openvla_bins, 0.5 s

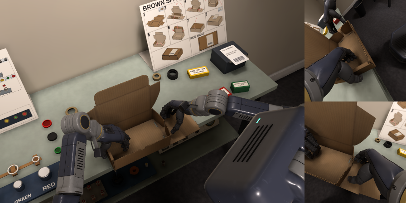R 61 83 1140, -40 75 53, -46 -66 59, 61, tips 15 9 125, 21 85 125, 4 85 125, -12 85 122, -28 87 109. L -135 180 1084, -6 68 73, -87 33 -38, 62, tips 15 -8 124, 21 -85 126, 4 -85 125, -12 -86 122, -28 -88 109. Base. Camera 1758, -2 -65 -76

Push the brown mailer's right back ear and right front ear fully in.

93 140 116 128 128 128 200 128 128 128 128 128 128 128 128 128 128 128 128 128 128 128 128 128 128 128 128 128 172 128 128 128 129 128 128 128 128 128 128 128 128 128 128 128 128 128 128
